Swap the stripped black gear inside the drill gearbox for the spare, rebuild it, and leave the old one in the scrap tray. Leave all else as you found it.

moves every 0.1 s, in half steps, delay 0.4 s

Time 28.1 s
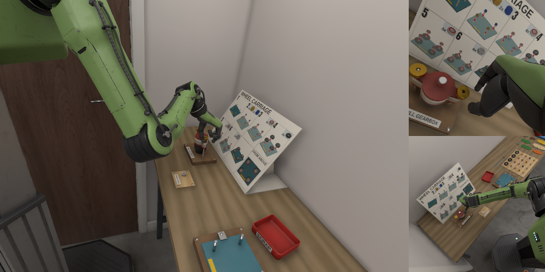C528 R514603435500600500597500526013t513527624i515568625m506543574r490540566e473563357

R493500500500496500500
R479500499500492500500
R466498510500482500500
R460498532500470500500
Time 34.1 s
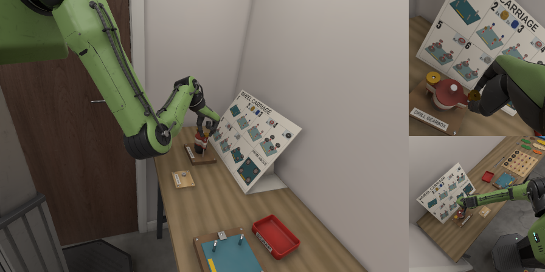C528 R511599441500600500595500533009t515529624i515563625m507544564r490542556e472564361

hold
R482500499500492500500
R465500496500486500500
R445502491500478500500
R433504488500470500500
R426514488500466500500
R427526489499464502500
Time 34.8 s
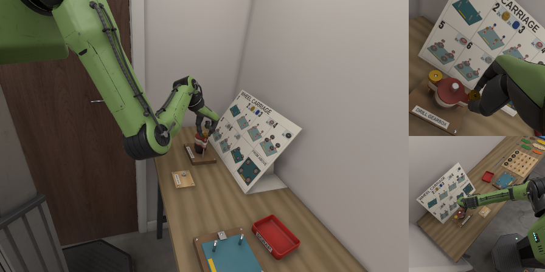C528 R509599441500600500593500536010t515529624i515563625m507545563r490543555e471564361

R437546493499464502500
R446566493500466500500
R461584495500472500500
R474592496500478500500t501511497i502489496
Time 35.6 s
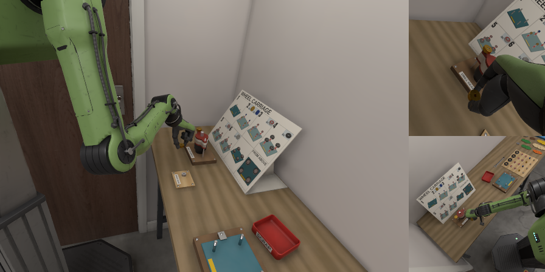C528 R487615437500600500570500571010t515529624i515563625m507545563r490543555e454568347

R500514500t500503499i501496499
Rt500499500i500501500
Rt500498500i500502500
Rt500497500i500503500
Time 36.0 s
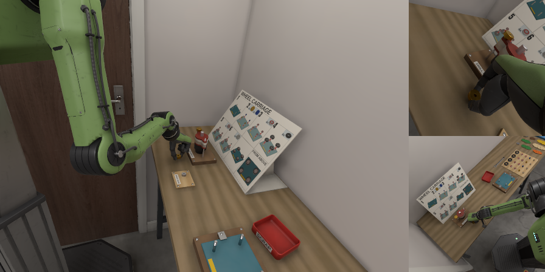C528 R485627437500600500565500576009t515530624i516563625m507545563r490543555e448569348

Rt500496500i500504500
R500500500t500496500i499505500m500499505r500498504
Rm500498507r500497506
Rm500498507r500498508
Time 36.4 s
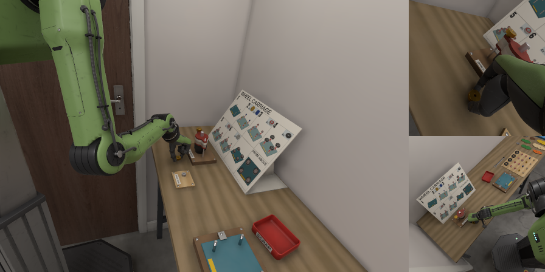C528 R485628437500600500565500576013t515527624i516565625m507545563r490543555e448570348

Rm499500506
Rm500500502r500500504
Rm500500502
Rm500501502r500500502
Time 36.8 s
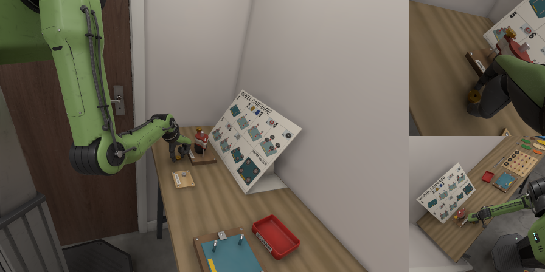C528 R485628437500600500565500576018t515523624i515570625m507543568r490541560e448570348

Rm500501502
hold
R500498500
R500482500
R500460500500504500500
R500434500500508500500
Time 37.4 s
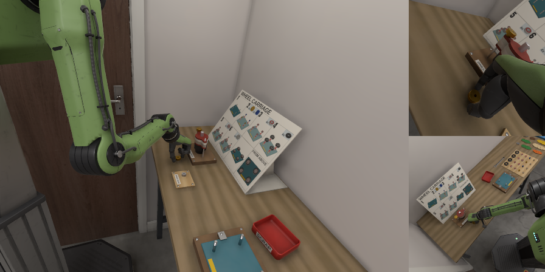C528 R485628437500600500565500576019t515523624i515571625m507543574r490540566e448570348

R499414502500510500500
R503402507500514500500
R511402516502520501500
R528418535502526504500
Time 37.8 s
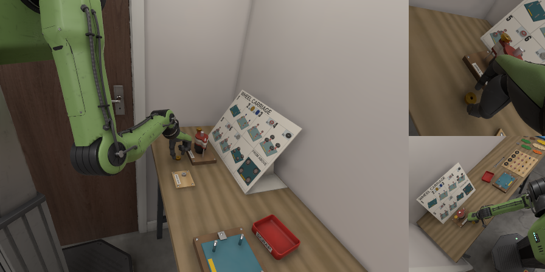C528 R485623437500600500566500575019t515523624i515571625m507543574r490540566e449569347

R546438555504530505500
R559464573506528506500
R563486577507524504500
R560498571507516504500
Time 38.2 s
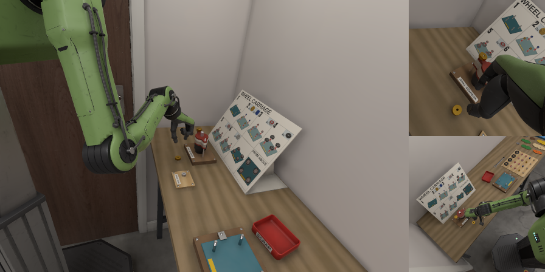C528 R486604439499600502575499567019t515523624i515571625m507543574r490540566e455568349

R551502559503510502500
R536512540
R521520524503498499500
R509528508
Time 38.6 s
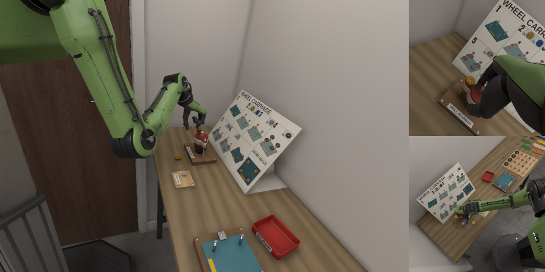C528 R498597454496600506585500552019t515523624i515571625m507543574r490540566e461570366

R502526501501496498500
R499518497
hold
hold
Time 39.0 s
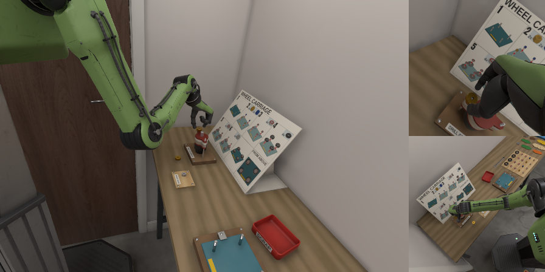C528 R504600462495600508587500550019t515523624i515571625m507543574r490540566e464569376

hold
R502498501t500504500i500495500
R502498501498498499500
R501498503493490496500t500504500i500494500
R498498503488482493500t500499500i500494500
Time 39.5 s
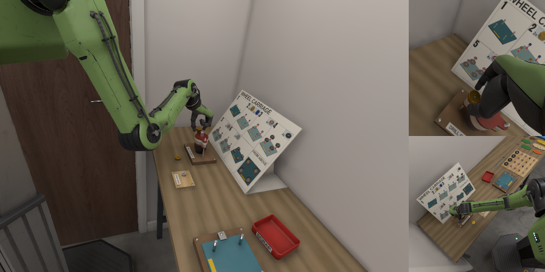C528 R504603462495600508586500551019t515523624i515571625m507543574r490540566e463570375

R498500503487476490500i501494500
R498500503486474489500i501494500
R496500502486472489500t501507499i501493498
R495500501487472487500t502518496i503484494m500500497r500500497
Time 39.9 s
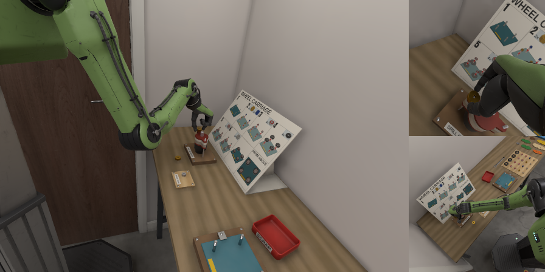C528 R505603462497600505583500555014t515526624i515565626m507543574r490540566e463570376

R495500501488472488500t502520494i503481492
R495500501489472487500t502520494i504479492m500500497r500500497
R495500501489472487500t501520494i504478491m500500497r500500497
R495500501491472488500t501515496i503483494r500500498
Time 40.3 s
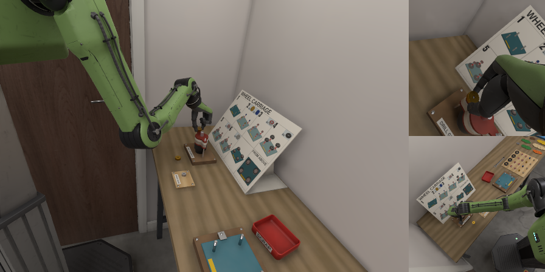C528 R505603462505600495572500570011t515526624i515562626m507544574r490540566e463570378

R496500502493482491500t500505499i499494498m500500501r500500501
Rt501499500i499501500
R497500501t500498500i498502500
Rt500497500i499502500
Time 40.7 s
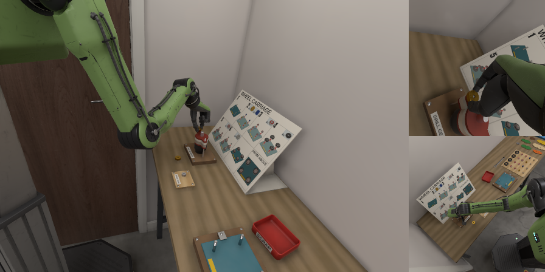C528 R504603462516598489556500583009t515528624i518562626m507544569r490541562e462570378

Rt500498500
Rt500499500
Rt500502500
R500500500502502501500
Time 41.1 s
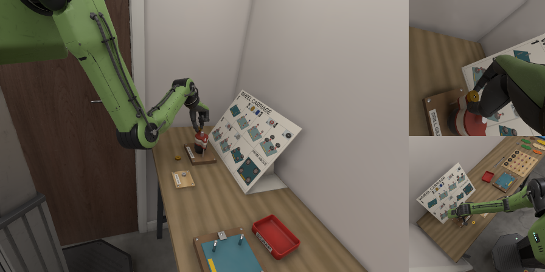C528 R504603462519597488551500586013t515526624i515565626m507544571r490541563e461570378

R504500498504512505500
R506498494506522510500
R509498493509528512500
R510498492511530513500
R508500491512530512500
R508500491512528512500i500503500m500500501r500500501
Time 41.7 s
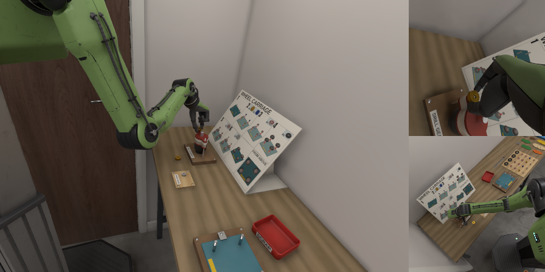C528 R504603462518598489554500584013t515526624i515565626m507544571r490541563e461570378

R507500492510528511500t500499500m500500502r500500502
R506498490511526509500
R498498480509518505500m499500502
R487500476503506502500r500500501
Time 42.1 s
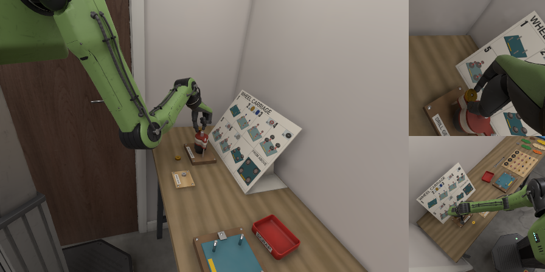C528 R505603461507600493570500571013t516527624i515565626m507544571r490541563e463570377

R468500495500490500500
R457498525500478500500
R471500553500480500500
R494500564500488500500i502489498
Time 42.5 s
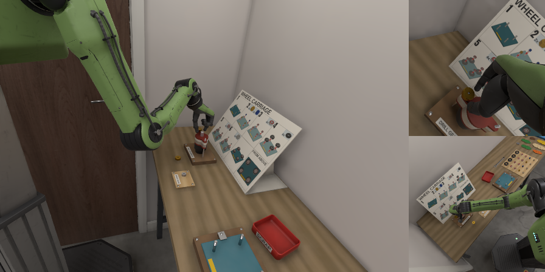C528 R506603459500600500582500558015t515526624i515568626m507544573r490541565e464569374

R525500543498502499500i502489498
R548498513500514500500i500497499
R553500473500522500500i500501500
R535500449500522500500t497502500
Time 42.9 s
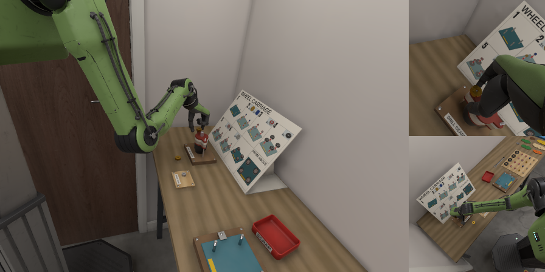C528 R501603461500600501576500565019t515526624i514576627m506544574r490540566e460571376

R503502441
R474502450499498497500t485511499
R453502486500484500500t493508499
R446500524500476500500t499502500
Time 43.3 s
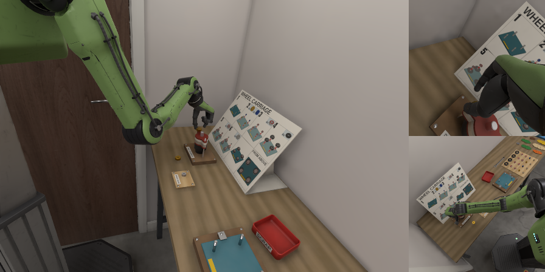C528 R507603466499600500580500560020t525520625i516567625m506544574r490540566e464569382

R465500554500478500500t501499500
R492500565500486500500i502491500
R526500546500500500500i501489499
R550500514500514500500i500497500
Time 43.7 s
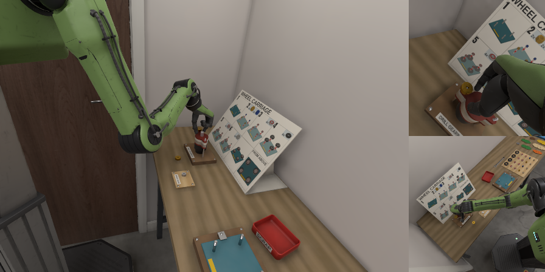C528 R504603456500600500581500559014t514527624i516568625m506544574r490540566e463569372

R551500472500522500500
R535500446500522500500i500501500
R504502439t490506499
R476502451498498499500t489511499
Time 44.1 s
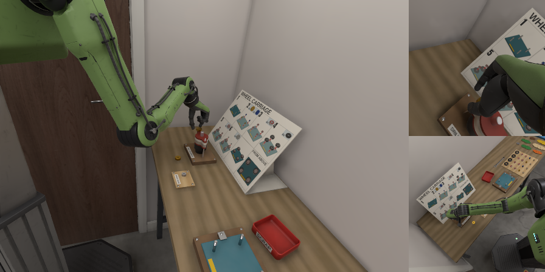C528 R502603467500600500575500566015t514526624i516568625m506544574r490540566e461570381

R453502486500484500500t494507499
R446500524500476500500t499501500
R467500552500480500500
R493500563500488500500i502491499
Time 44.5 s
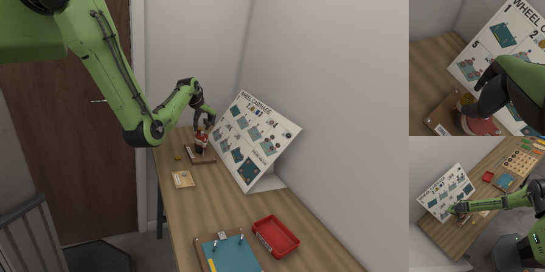C528 R508603460500600500583500556020t518521625i516568625m506544574r490540566e466569376

R524500545500500500500i501489499
R550500514500514500500i500497500
R553500473500522500500i499500500
R536500447500522500500
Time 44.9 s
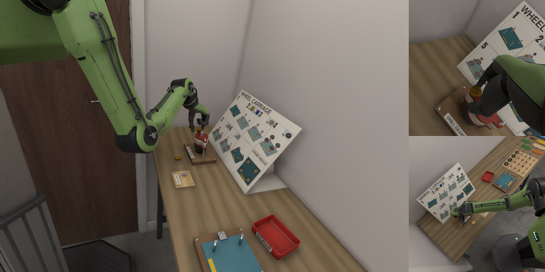C528 R501603461500600500576500565018t514527624i514576626m506544574r490540566e460571376

R504502439t490506499i500501500
R474502450498498499500t489511499
R453502486500484500500t494508498
R446500524500476500500t499502500
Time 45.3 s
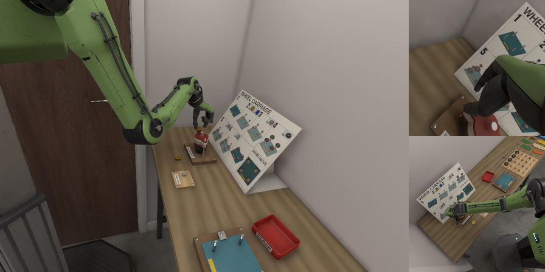C528 R507603466500600500580500560020t524520625i515567625m506544574r490540566e464569382

R465500554500480500500t500499500
R493500563500488500500i502491499
R527500544500502500500i501489499
R550500514500514500500i500497500
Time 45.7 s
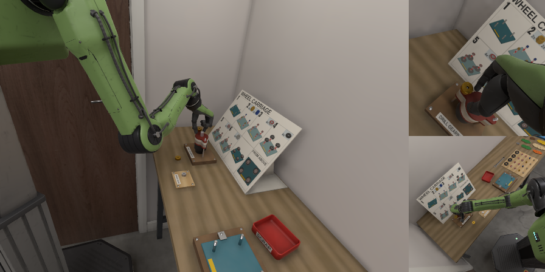C528 R504603457500600500580500559014t515527624i515568625m506544574r490540566e463570372

R552500475500522500500
R535500446500522500500i500501500
R504502439t490506499
R474502450498498499500t485511499
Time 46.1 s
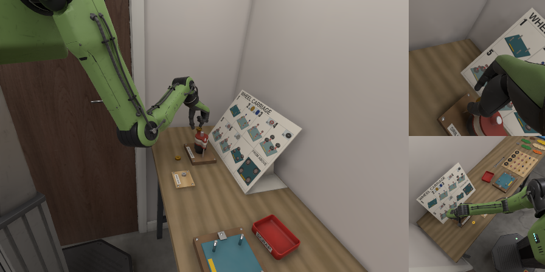C528 R502603467500600500575500566015t515526624i515568625m506544574r490540566e461570381

R453502486500484500500t493508499
R446500524500476500500t499501500
R467500552500478500500t501499500
R493500563i502491499
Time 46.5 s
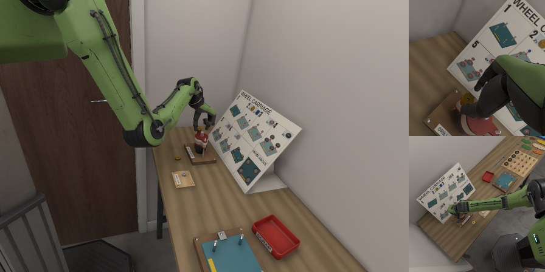C528 R508603460500600500583500555020t519520625i515568626m506544574r490540566e466568376

R526500546500502500500i501489498
R550500514500514500500i500497499
R553500473500522500500
R536500447500522500500i500501501
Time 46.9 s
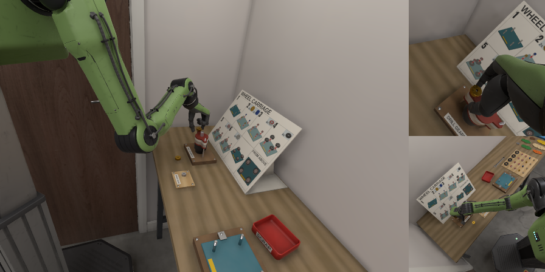C528 R501603461500600500576500565018t514527624i514576626m506544574r490540566e460571376

R515502444498514499500
R501502456t485510499
R496502479t491510499
Rt498502500
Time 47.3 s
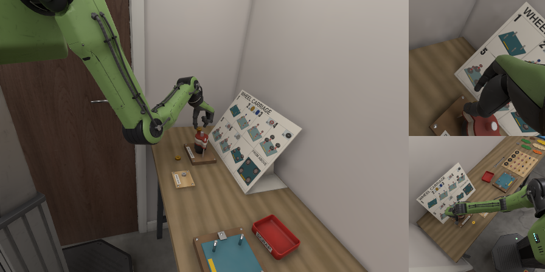C528 R507602466499600500580500560019t524521625i515567625m506544574r490540566e464569382

Rt501499500
hold
R497500498
R486500492500496500500
